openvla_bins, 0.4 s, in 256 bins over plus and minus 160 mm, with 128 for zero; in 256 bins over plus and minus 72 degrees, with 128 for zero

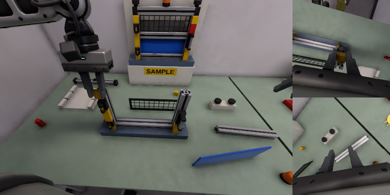R 445 -19 353, 11 37 92, 84 47 -28, 37. L -147 -13 334, -1 84 54, -100 -3 3, 25. Base. Head 15 45. Camera 479, 0 -71 -71

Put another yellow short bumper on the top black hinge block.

128 128 128 128 128 128 86 128 133 132 148 129 127 57 128 128 128 128 128
